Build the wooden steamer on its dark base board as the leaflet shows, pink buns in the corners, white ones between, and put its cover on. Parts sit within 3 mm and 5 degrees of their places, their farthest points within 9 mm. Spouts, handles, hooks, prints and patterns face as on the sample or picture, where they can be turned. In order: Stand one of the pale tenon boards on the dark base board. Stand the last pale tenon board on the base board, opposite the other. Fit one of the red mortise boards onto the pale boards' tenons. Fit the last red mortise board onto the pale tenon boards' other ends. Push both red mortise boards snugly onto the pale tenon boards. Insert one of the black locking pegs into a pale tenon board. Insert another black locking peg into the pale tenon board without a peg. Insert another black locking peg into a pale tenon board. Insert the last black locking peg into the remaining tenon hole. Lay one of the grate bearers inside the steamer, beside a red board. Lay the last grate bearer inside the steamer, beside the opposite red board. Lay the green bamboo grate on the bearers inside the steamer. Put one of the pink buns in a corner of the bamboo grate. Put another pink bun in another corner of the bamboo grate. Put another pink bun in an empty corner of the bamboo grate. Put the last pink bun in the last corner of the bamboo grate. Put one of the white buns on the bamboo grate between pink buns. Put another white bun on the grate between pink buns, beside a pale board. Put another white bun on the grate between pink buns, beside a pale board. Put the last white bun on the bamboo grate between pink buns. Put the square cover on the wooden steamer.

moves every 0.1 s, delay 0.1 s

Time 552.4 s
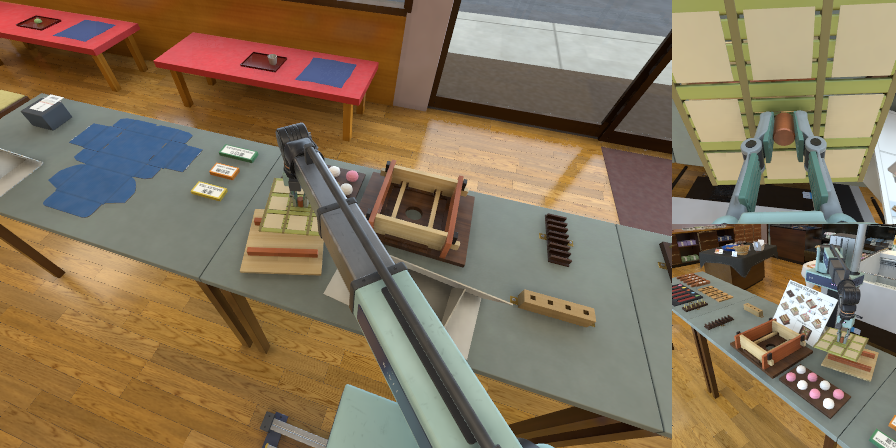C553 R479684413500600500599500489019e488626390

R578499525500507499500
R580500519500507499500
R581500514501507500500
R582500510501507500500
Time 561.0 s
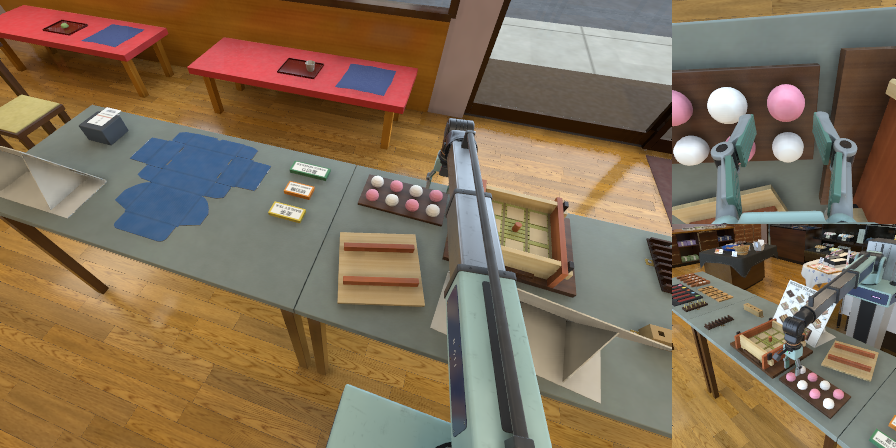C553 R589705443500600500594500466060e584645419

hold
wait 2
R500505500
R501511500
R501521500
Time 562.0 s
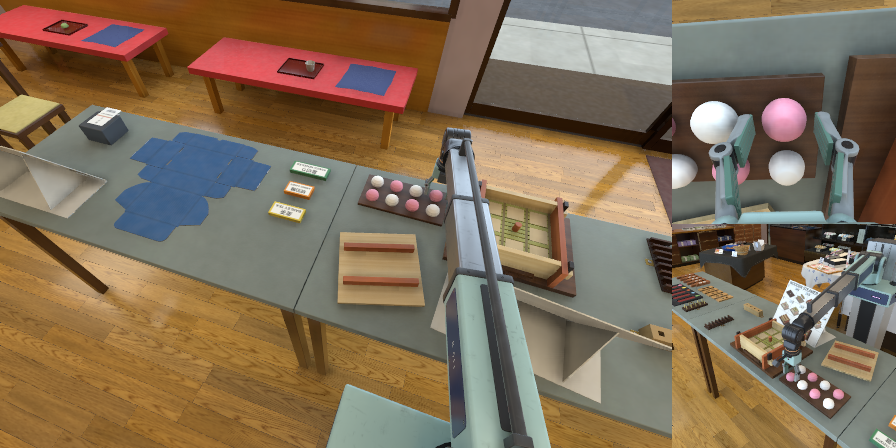C553 R589713443500600500594500466060e584652419

hold
hold
R500501500
R500500500500500500478
hold
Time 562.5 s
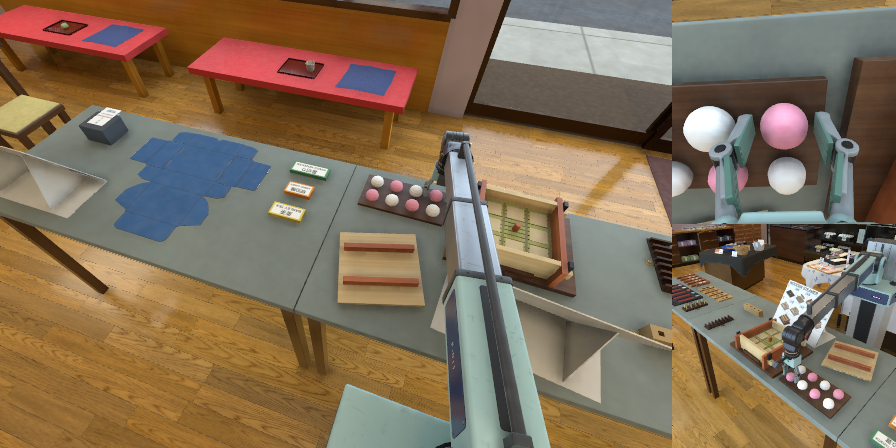C553 R589715443500600500594500466060e584654419

R500500500
hold
hold
hold
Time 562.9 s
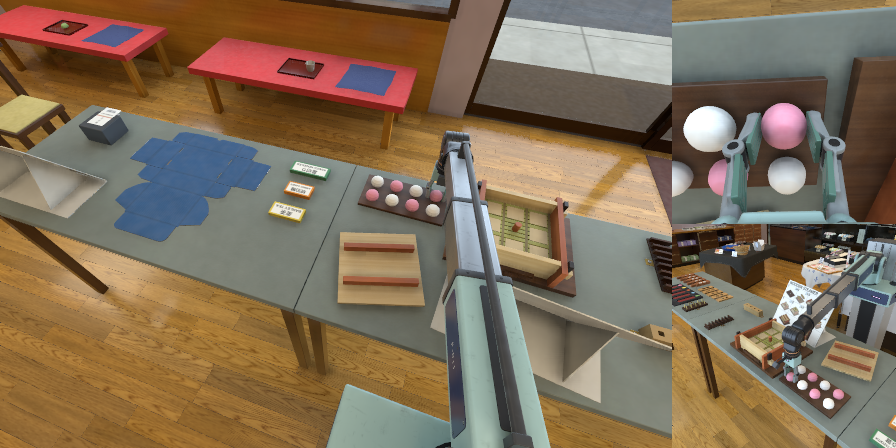C553 R589715443500600500594500466043e584654419

hold
hold
hold
R500494500
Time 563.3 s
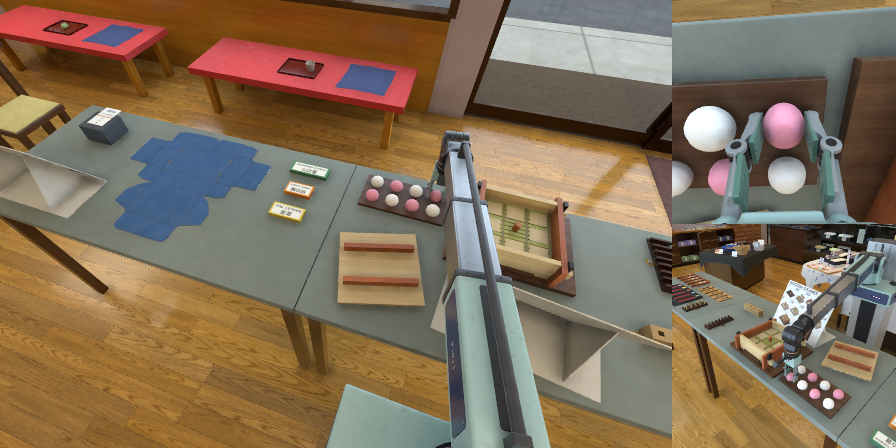C553 R589715443500600500594500466040e584654419

R501486499
R503469497
R506454493
R515444484
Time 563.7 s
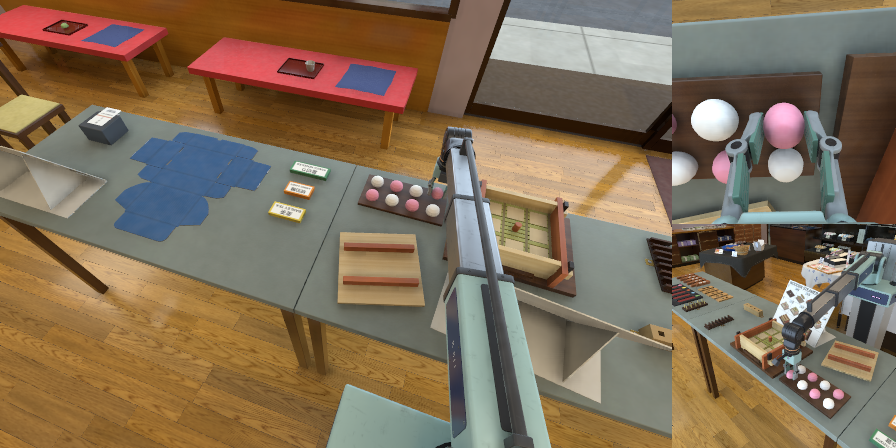C553 R590710443500600500594500466040e584651419

R524444474
R537453461
R545465452
R553479444
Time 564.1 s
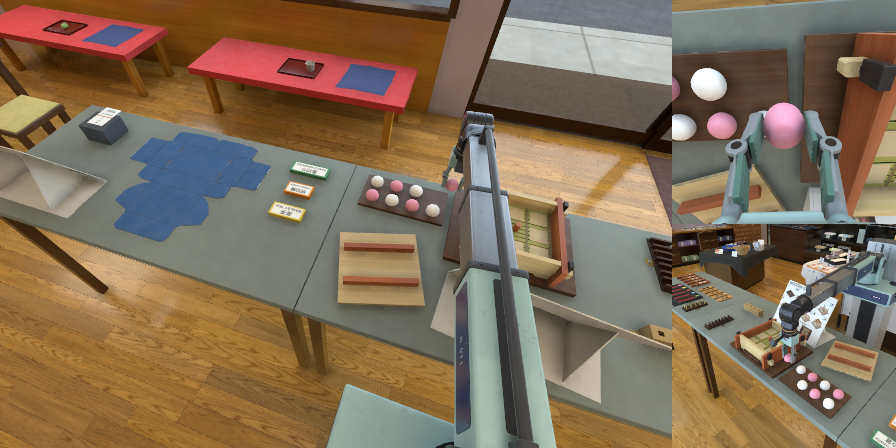C553 R598693434500600500594500466040e590636412

R556489441
R558496439
R558499439
R558500438
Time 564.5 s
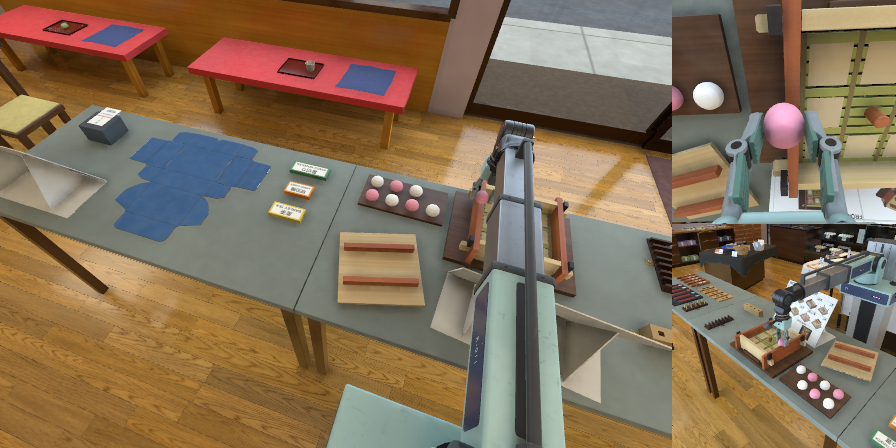C553 R616689415500600500594500466040e605631394

R558500438
R559501438
R558501439
R554503444
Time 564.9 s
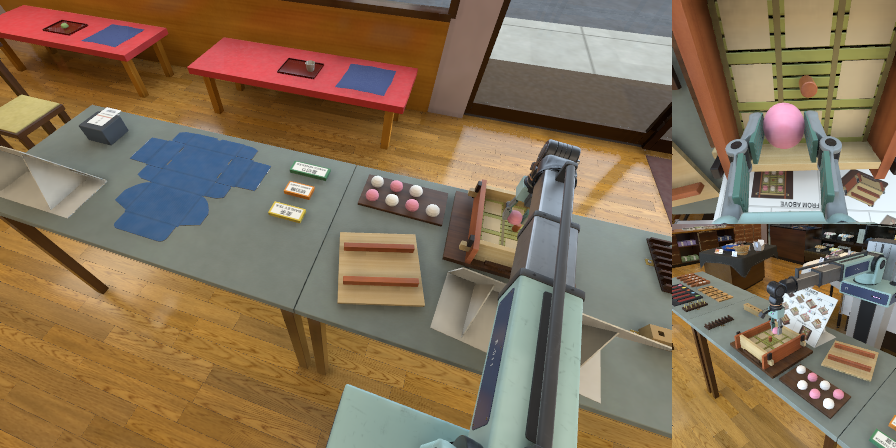C553 R635689395500600500594501466040e621631375

R547504450
R535506463
R524506475
R513505487
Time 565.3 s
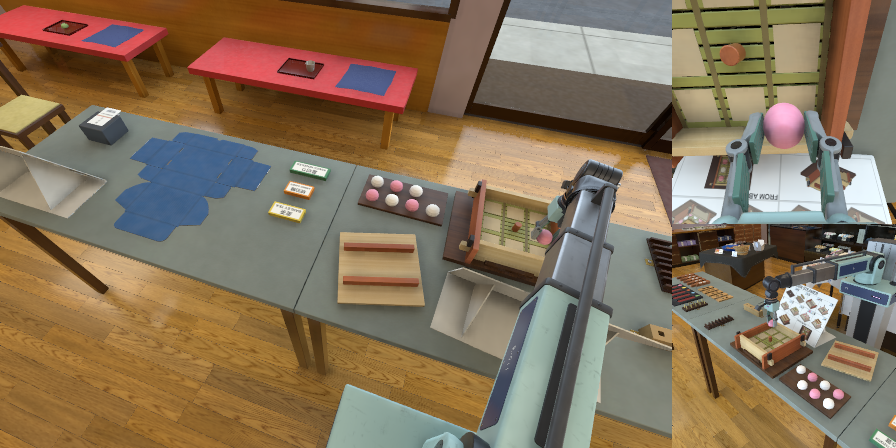C553 R650690380499600500594501466040e634632360

hold
hold
hold
hold
R499506500
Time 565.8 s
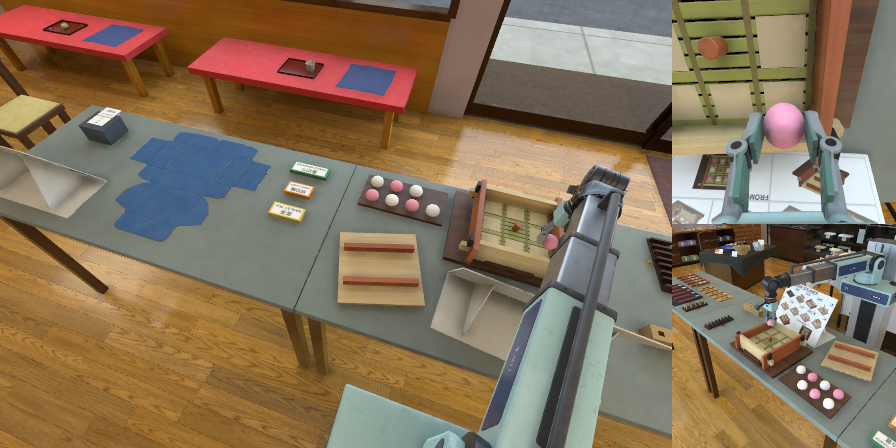C553 R652691377500600500594500466040e637633357

R499513499
R499525499
R499532500
R500531500
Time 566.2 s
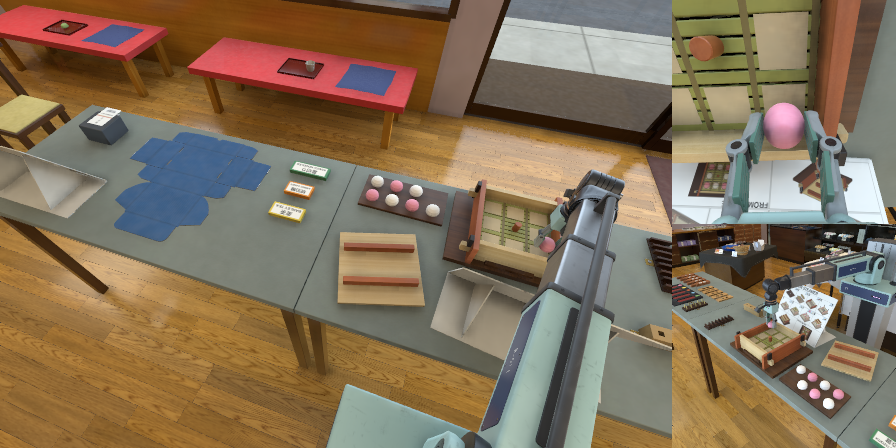C553 R652696377500600500594500466040e637636357

R500524500
R500514500
R500506500
hold
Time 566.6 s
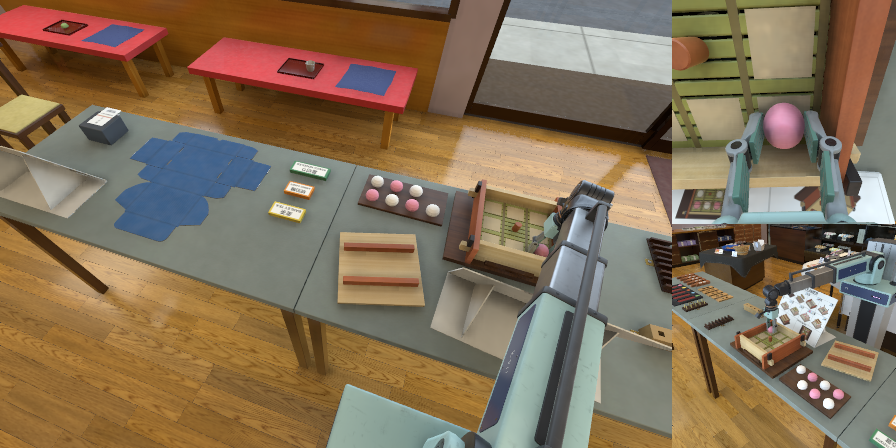C553 R652704377500600500594500466040e637644357

hold
R500500500500500500512
hold
hold
hold
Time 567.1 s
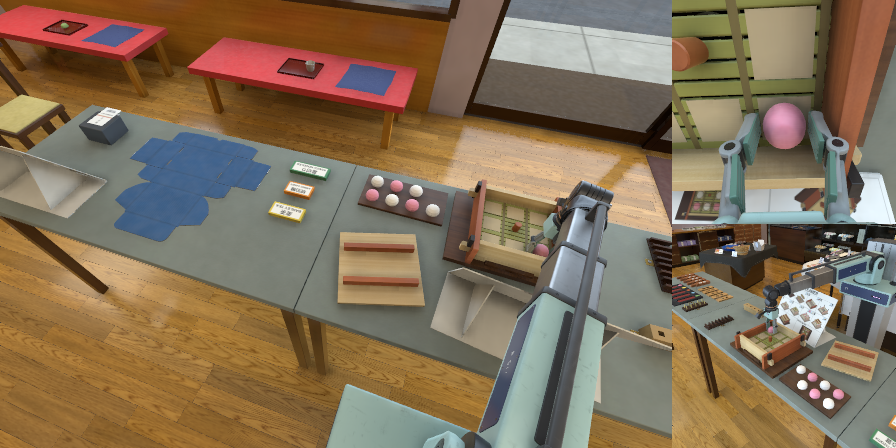C553 R651704377500600500594500466051e637644357

R500499500
R500494500
R500486500
R500471500
R500459500
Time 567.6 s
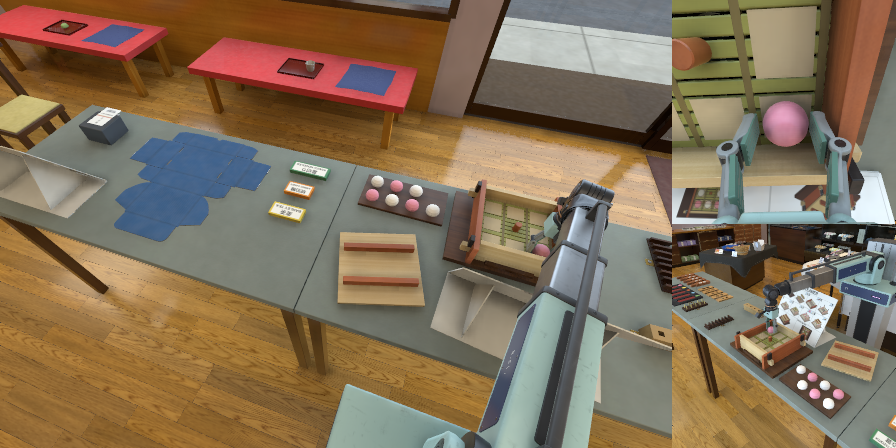C553 R652702377500600500594500466052e637642357

R497454502
R492458505
R477469514500498500500
R462481524500495500500
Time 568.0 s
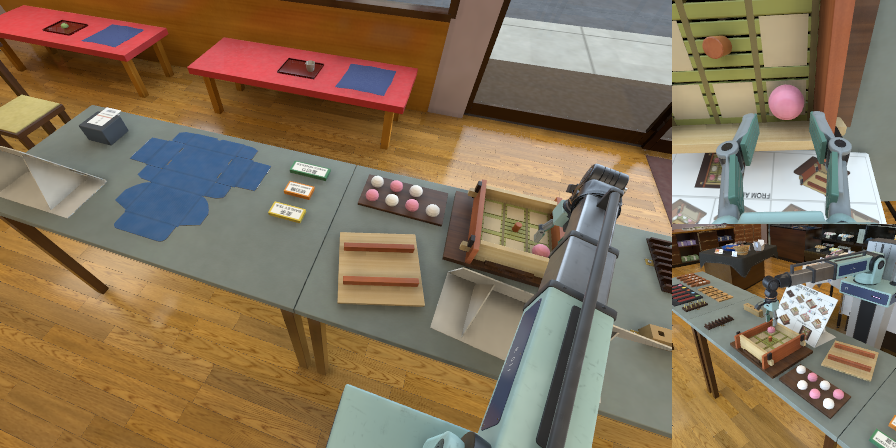C553 R651689378500600500594500466052e636631358

R447494534500490500500
R438502540500485500500
R433508543500482500500
R431511544500479500508
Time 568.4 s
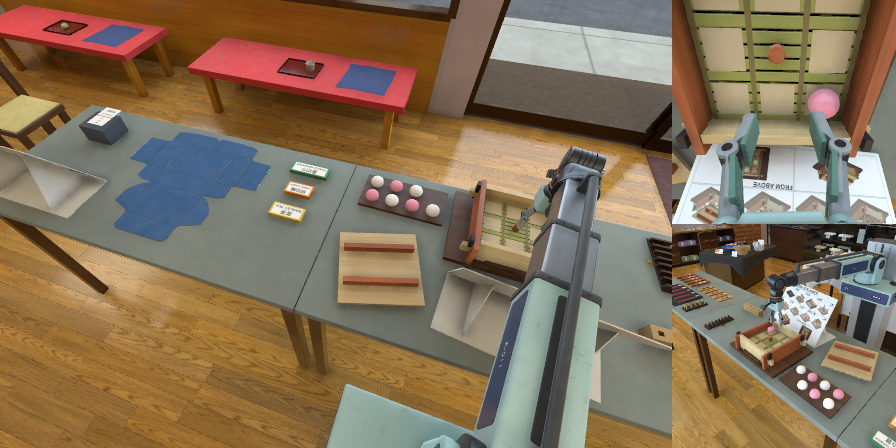C553 R636685387500600500597500474052e624627365

R431513544500479500500
R431514544500478501500
R431514544501478501500
R431514544501478501500
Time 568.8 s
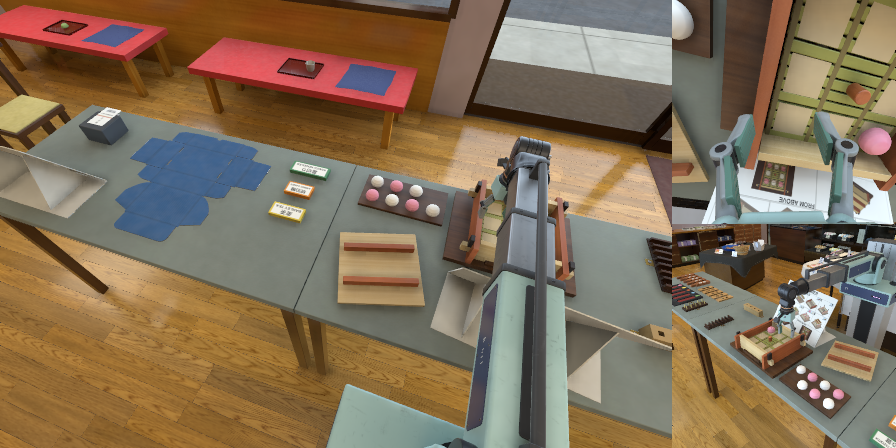C553 R614689401501600500600499498060e604631378

R431513544501478500500
R431514544500478500500
R431516544500479500500
R433518543500481501500
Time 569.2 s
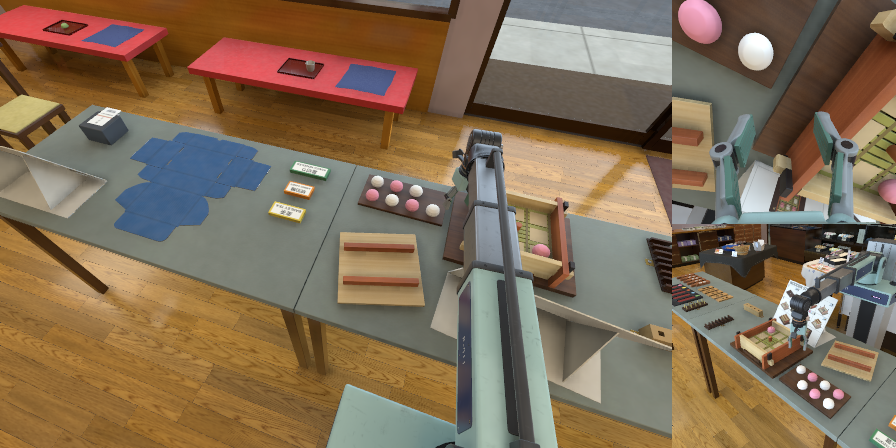C553 R592693416501600500597499522060e585634391

R439522539500485501500
R449524533500490501500
R464524523
R479521513
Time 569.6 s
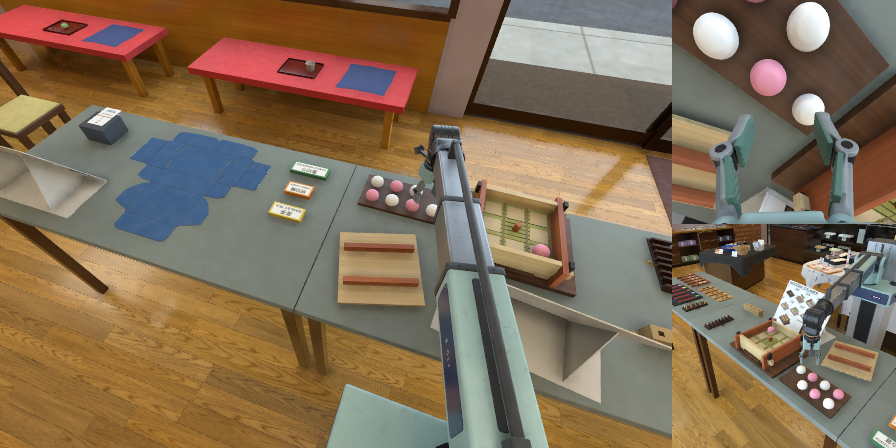C553 R571700429500600500592500540060e568640404

R491513506
R497506502
hold
hold
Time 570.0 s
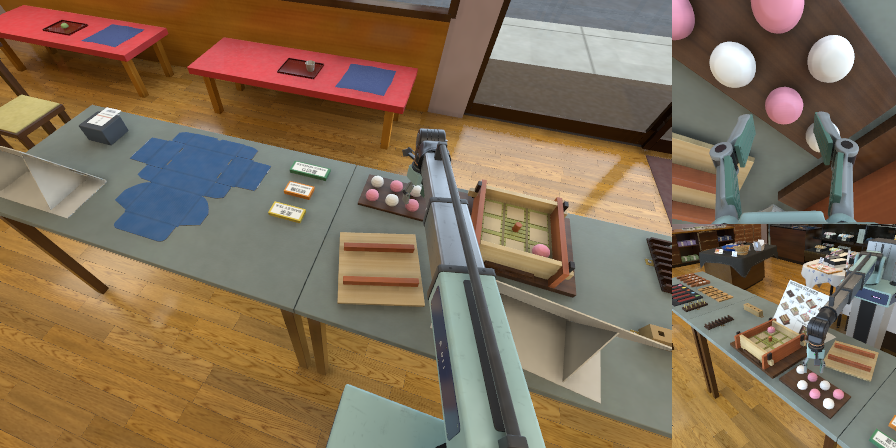C553 R566705432500600500591500542060e564645408

hold
R500505500
R500512500
R500521500500499500500
R500527500
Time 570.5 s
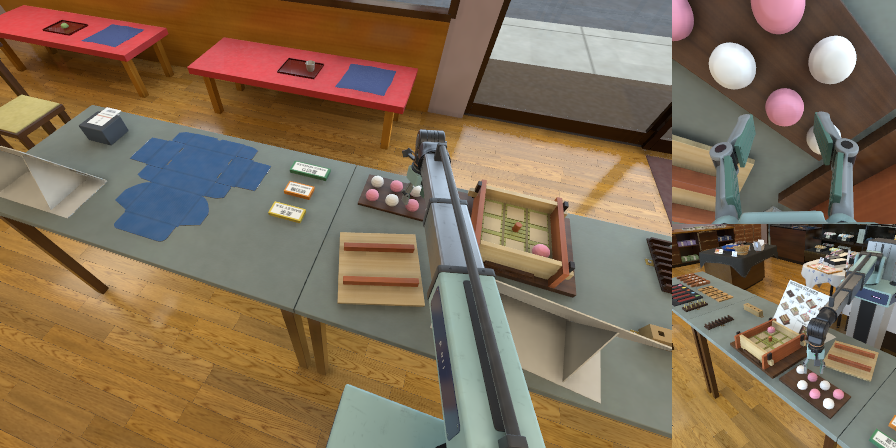C553 R566706432500600500591500541060e564646408

R500525500
R500520501
hold
R500506500
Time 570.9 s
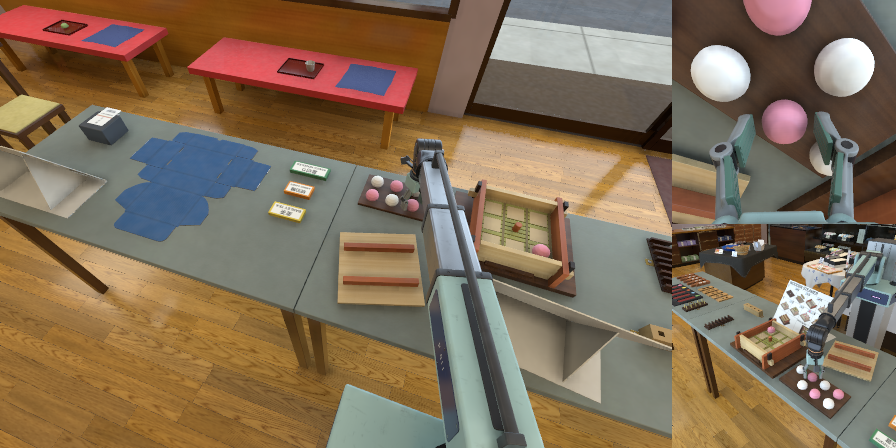C553 R566714432500600500591500542060e564653408

hold
R500500500500500500478
hold
hold
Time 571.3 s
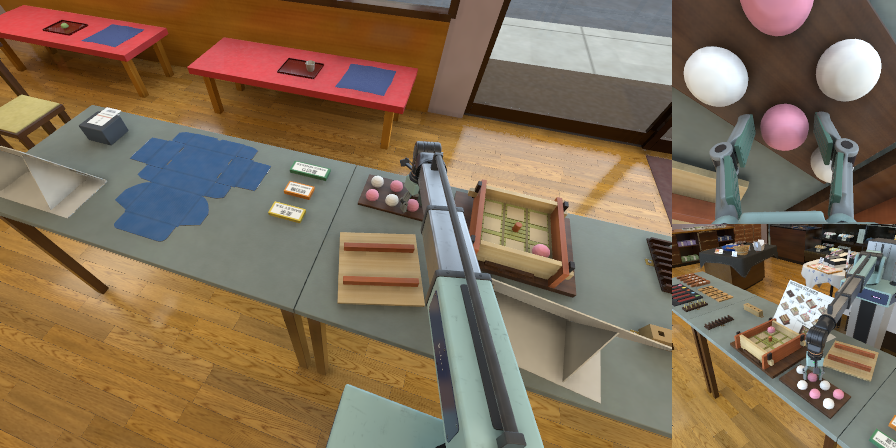C553 R566716432500600500591500542060e564654408

hold
hold
hold
hold
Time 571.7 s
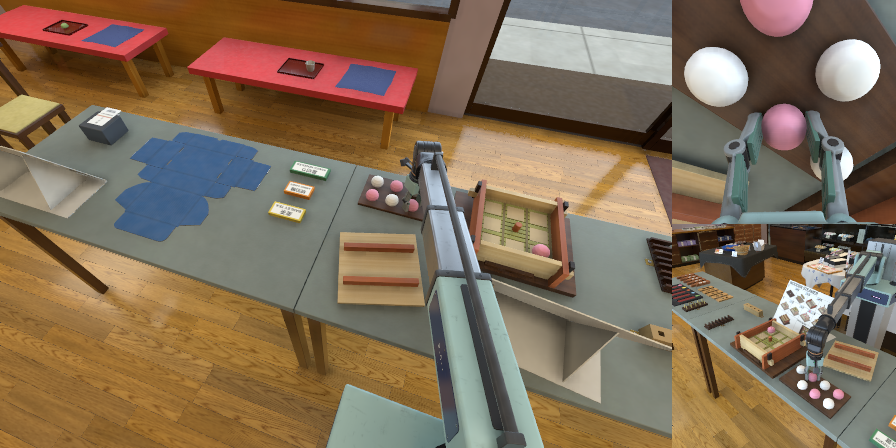C553 R566716432500600500591500542042e564654408

hold
hold
R500495500
R501486500
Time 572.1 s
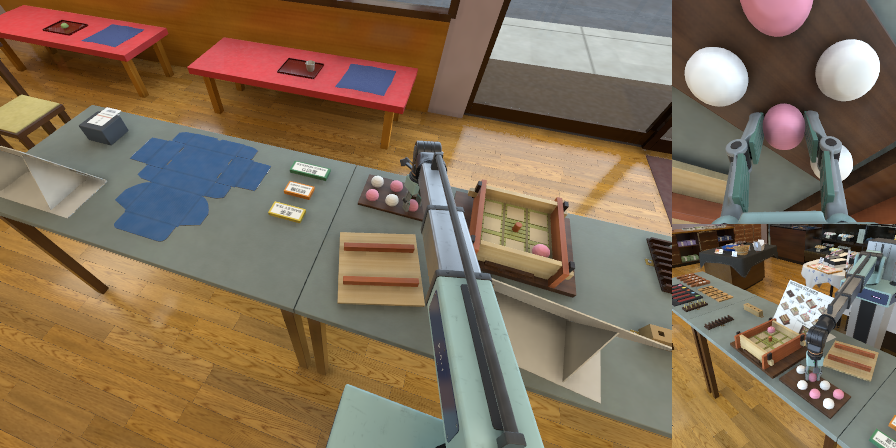C553 R566715432500600500591500542040e564654408

R504471499
R508457498
R519448495
R531445493
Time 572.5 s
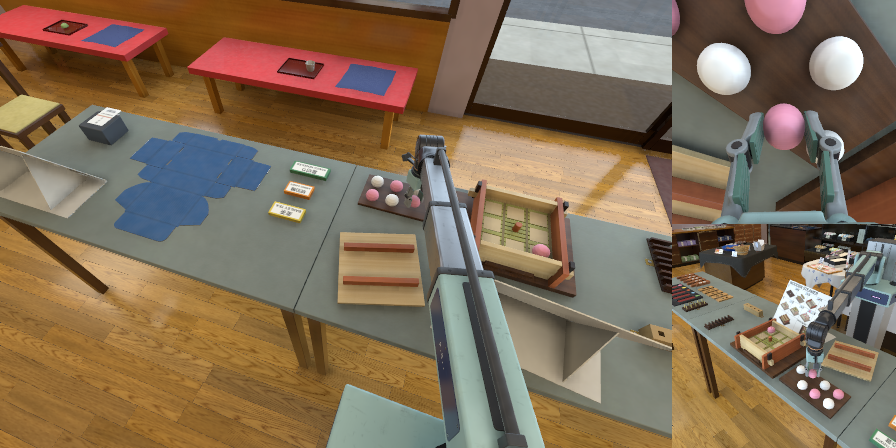C553 R568706432500600500591500542039e566644407

R548453489
R561463486
R571477484
R576488482
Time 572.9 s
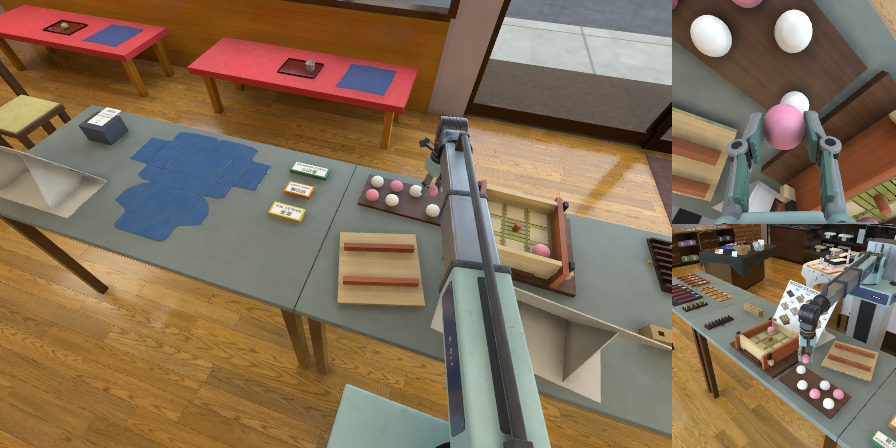C553 R580692429500600500591500542039e576634405

R579495482
R580498482
R581499482
R581500482
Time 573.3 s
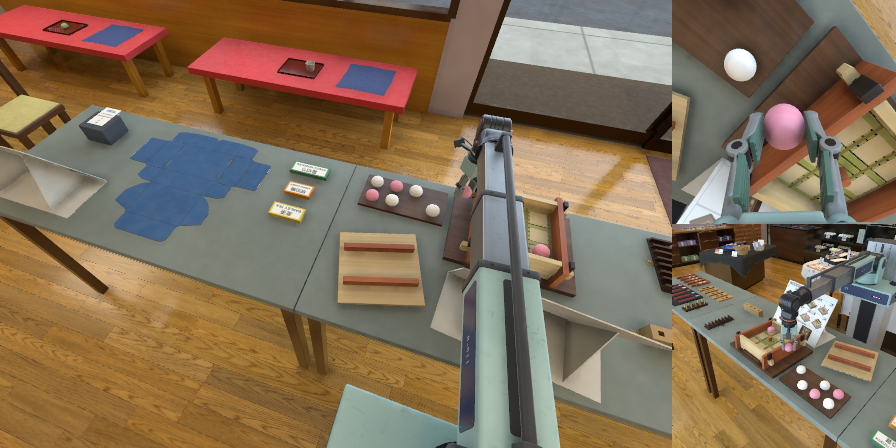C553 R605689423499600500591501542039e598631400

R580500481
R580500481
R580501481
R579501482
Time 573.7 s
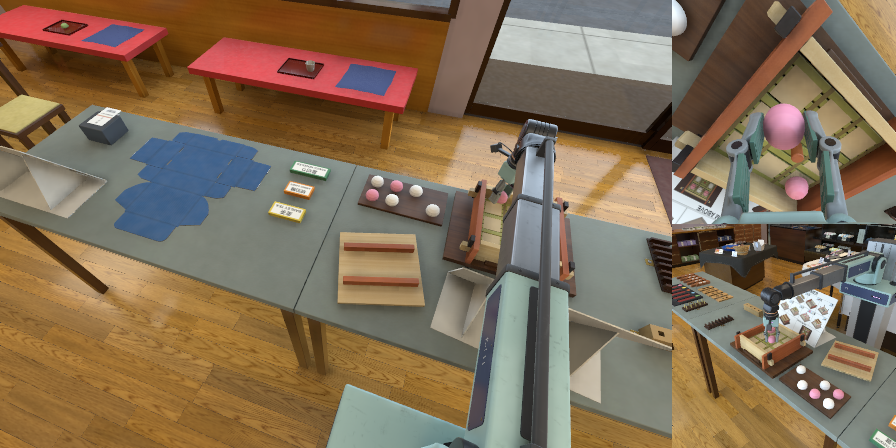C553 R631689417499600500591501542039e621631395

R573503484
R564504486
R547506489
R532506492
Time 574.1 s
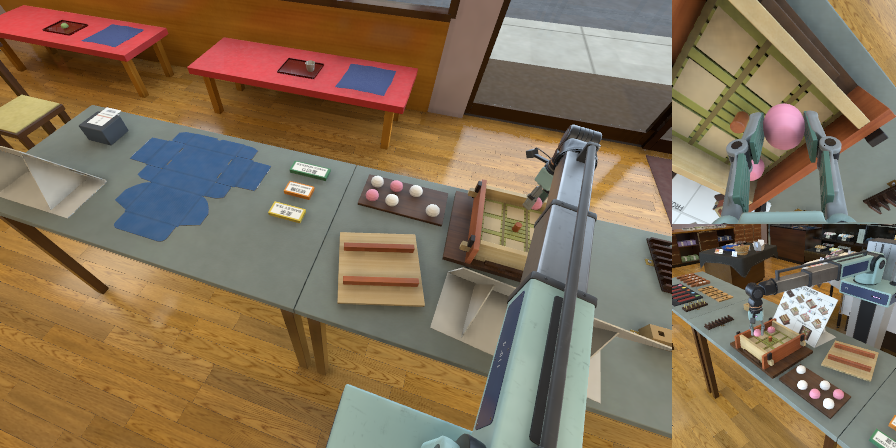C553 R655690412499600500591501542039e643632391

R516505496
hold
hold
hold
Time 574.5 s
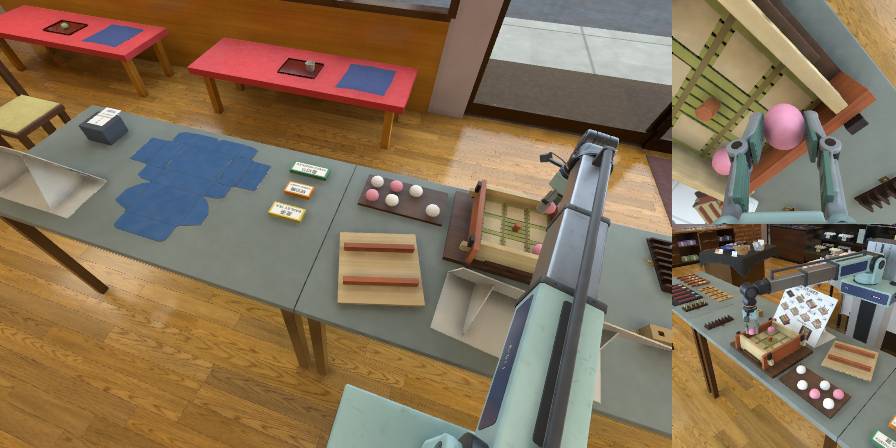C553 R663692410500600500591500542039e650633389

hold
R500506500
R500513500
R500525500
R501532500
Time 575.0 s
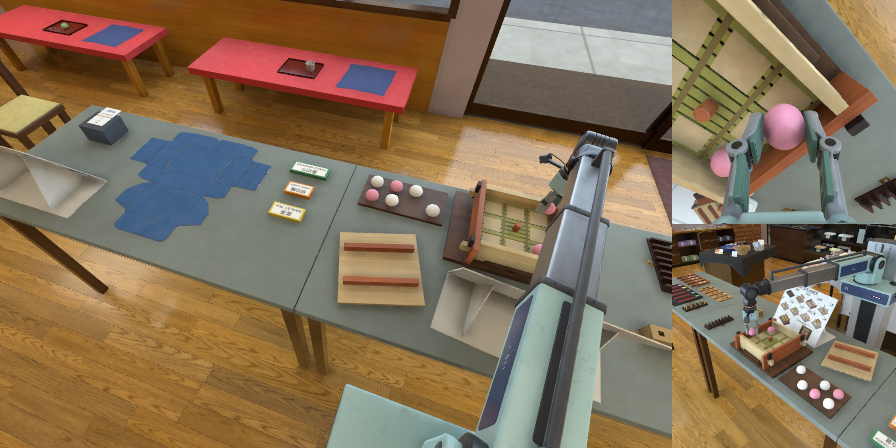C553 R664693410500600500591500542039e650635389

R500531500
R500523500
R500513500
hold
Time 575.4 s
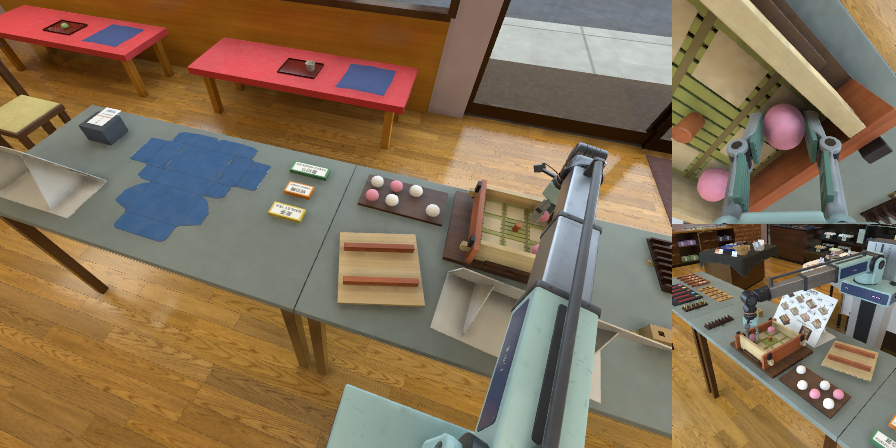C553 R664703410500600500591500542039e650643389

R500502500
hold
hold
R500500500500500500512
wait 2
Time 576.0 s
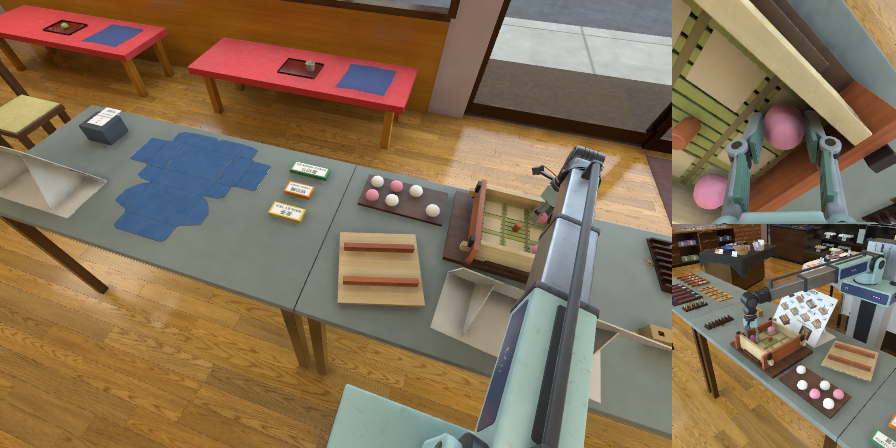C553 R664704410500600500591500542039e650644390

hold
hold
hold
R500497500
R500490500
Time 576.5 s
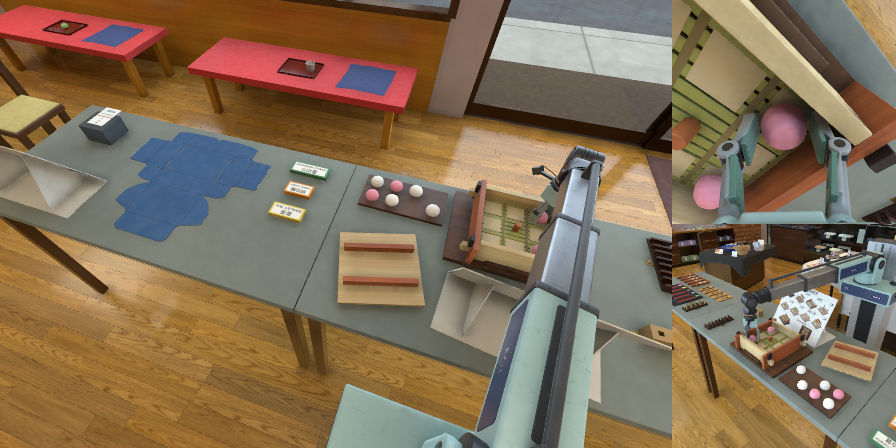C553 R664704410500600500591500542051e650644389

R500480500
R500469500
R495466501
R487470505
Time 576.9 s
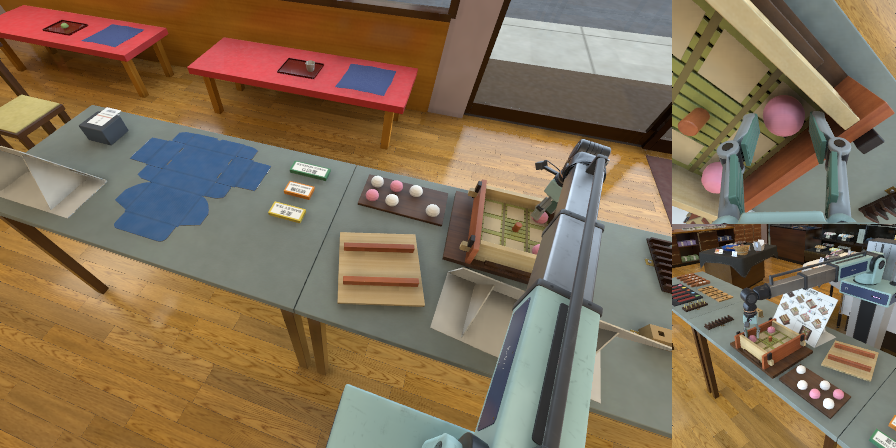C553 R664697410500600500591500542051e650640389

R472479511
R456487519
R441492525
R430496529
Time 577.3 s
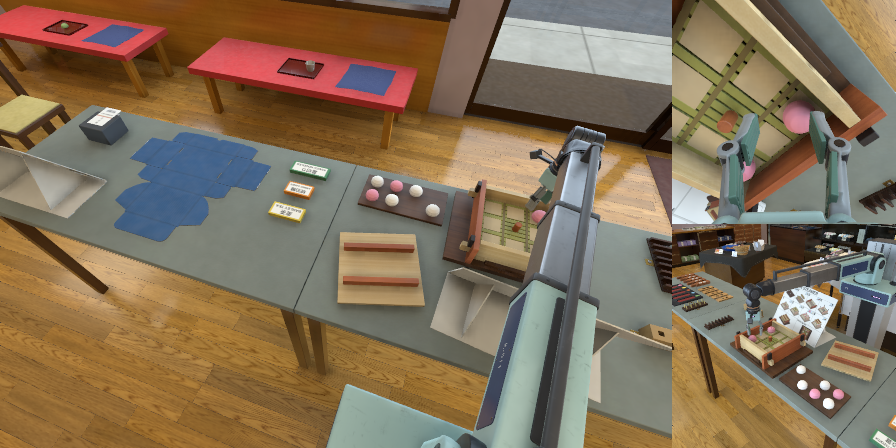C553 R654690414500600500591500542051e643633392

R425498531
R423500531
R422500532500500500509
R422500532
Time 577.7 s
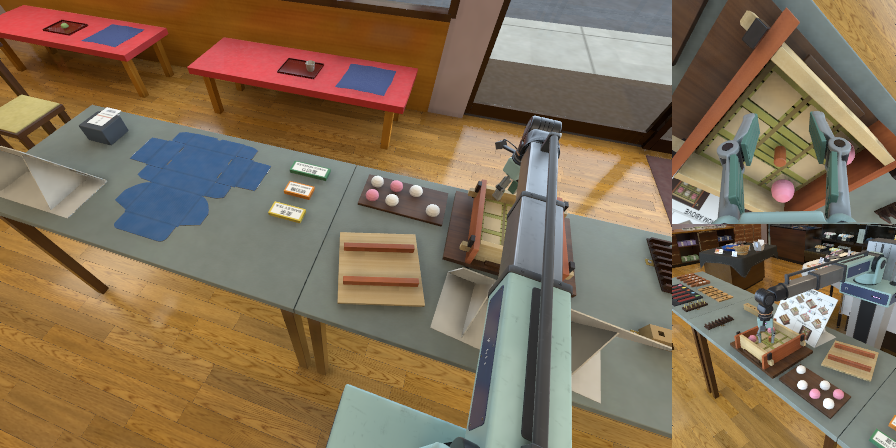C553 R630690424500600500591500542051e623632400

R422500532
R422500532
R422500532
R422500532
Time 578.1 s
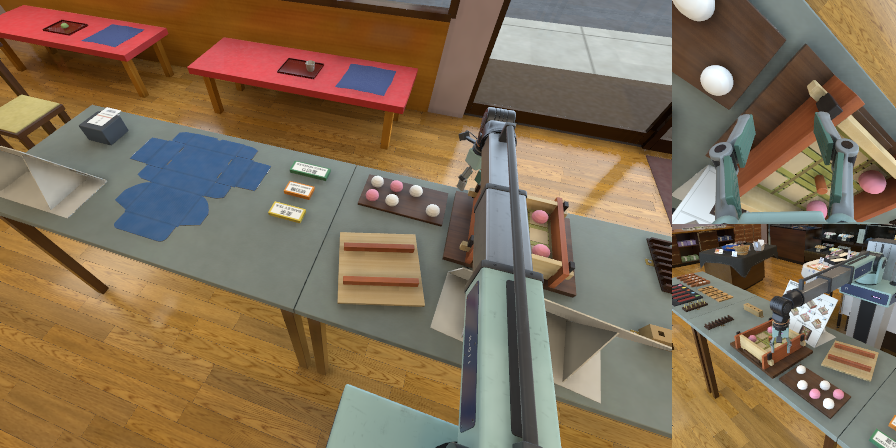C553 R605690434501600500591500542060e601632409

R422500532
R422501532
R423506532
R424513531
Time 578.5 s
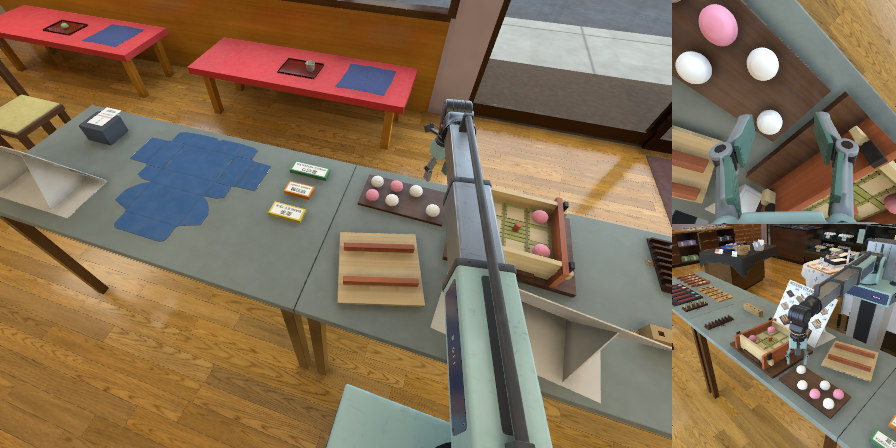C553 R580690445501600500591500542060e578632419

R433523528
R446534522
R463537515
R479534509
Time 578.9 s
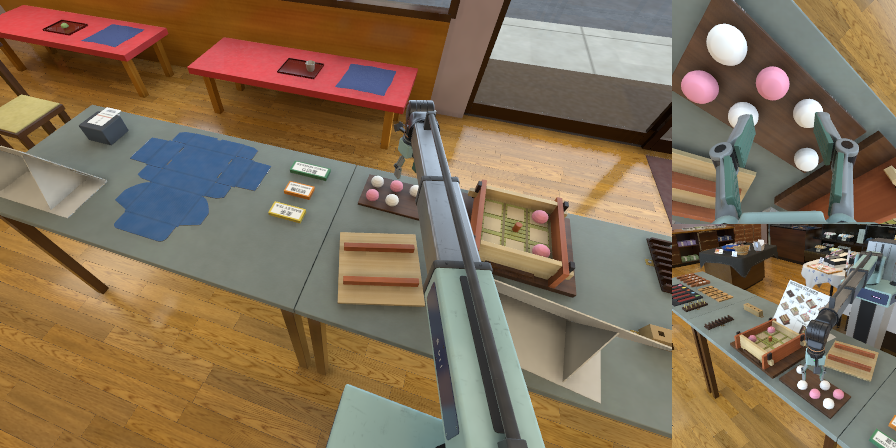C553 R559697454501600500591500542060e559637428

R490523504
hold
R499505500
hold
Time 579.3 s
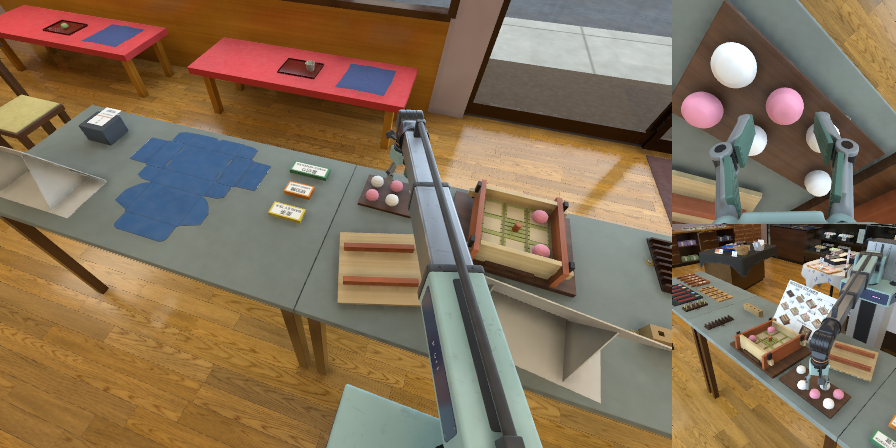C553 R555705455500600500591500542060e554645430

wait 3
R501505500
R501511500
R501520501
R500526501
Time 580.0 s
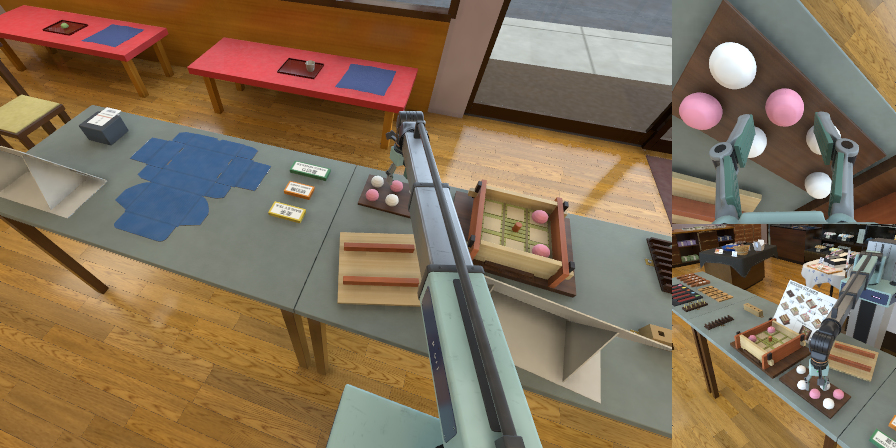C553 R555706455500600500591500542060e554647430

R500526500
R500521500
hold
R500505500
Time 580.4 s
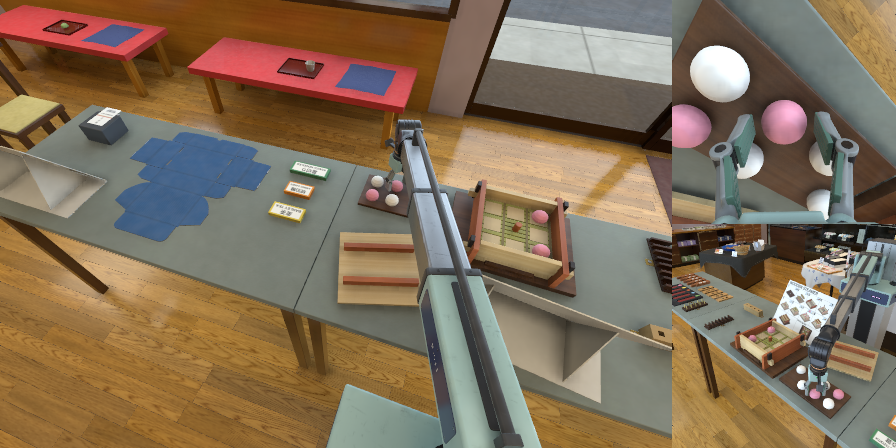C553 R555714455500600500591500542060e554653431

hold
R500501500501500500478
hold
hold
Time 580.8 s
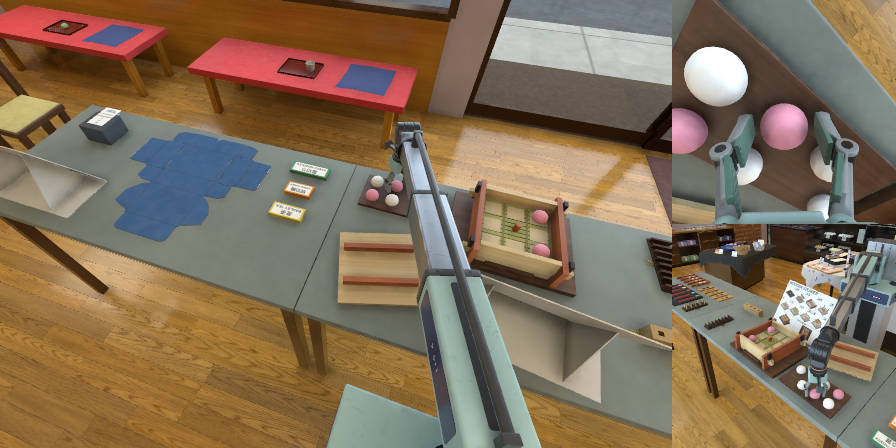C553 R555715455500600500591500542060e554655431

hold
hold
hold
hold
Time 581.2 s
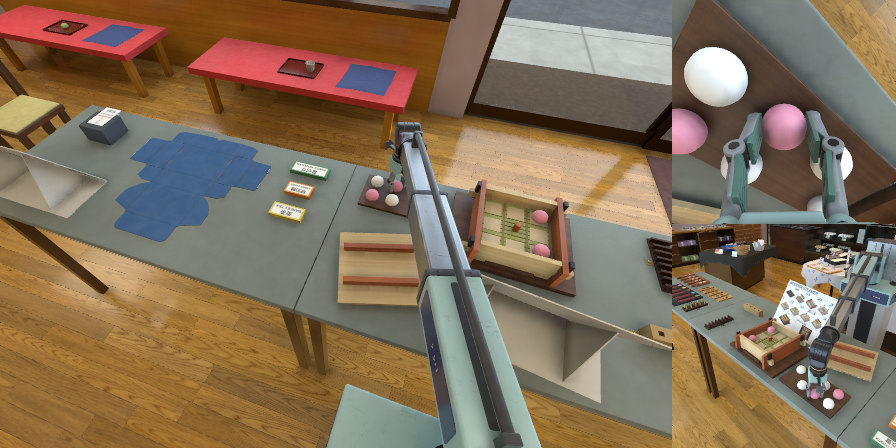C553 R555715455500600501591500542042e554655430

hold
hold
R500494500
R501485499
